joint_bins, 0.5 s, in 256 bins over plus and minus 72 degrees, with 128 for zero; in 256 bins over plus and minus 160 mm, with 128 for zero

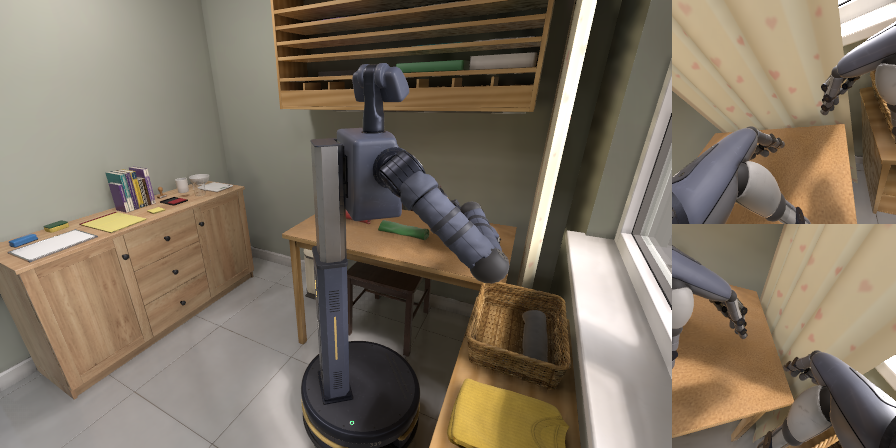R joints 38 40 -66 122 21 -68 66, 456 -58 188, 1 21 -98, 97 22 6, 96, tips 15 -10 124, 21 103 125, 4 103 126, -13 104 121, -28 101 104. L joints 35 42 -65 125 17 -71 70, 451 79 188, 3 -21 -98, -99 13 -6, 96, tips 15 10 124, 21 -102 126, 4 -103 125, -13 -103 122, -28 -102 104. Torso joints 763. Base. Camera -277 -1111 788, 16 91 -39, 98 -18 -3

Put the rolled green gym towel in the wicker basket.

128 128 128 128 128 128 128 255 128 128 128 128 128 128 128 128 128 128 128 128 128 128 128 128 128 128 128 128 128 128 255 128 128 128 128 128 128 128 128 128 128 128 128 128 128 128 128 128 128 160
